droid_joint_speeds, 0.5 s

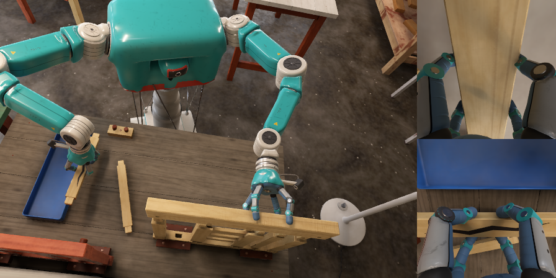R joints 91 82 -89 118 89 -81 -60, 426 -369 115, 5 -18 -98, -41 89 -18, 41, tips 0 -27 122, 27 0 122, 0 28 122, -28 0 122. L joints 102 41 -86 64 9 -22 -38, 787 103 395, 94 -35 0, 24 66 71, 95, tips 0 54 123, 54 0 123, 0 -55 123, -53 0 123. Torso joints 333. Base. Camera 857 -154 1026, -43 24 -87, 25 96 14

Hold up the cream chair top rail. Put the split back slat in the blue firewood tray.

[-0.36, 0.47, -0.03, -0.19, 0.23, 0.39, -0.80, 0.79, 0.000, 0.000, 0.000, 0.000, 0.000, 0.000, 0.000, 0.000, 0.000, 0.000, 0.000, 0.000, 0.00, 0.00, 0.00, -0.01, 0.00, 0.00, 0.00, 0.36, 0.000, 0.000, 0.000, 0.000, 0.000, 0.000, 0.000, 0.000, 0.000, 0.000, 0.000, 0.000, 0.000, 0.000, 0.000, 0.000]
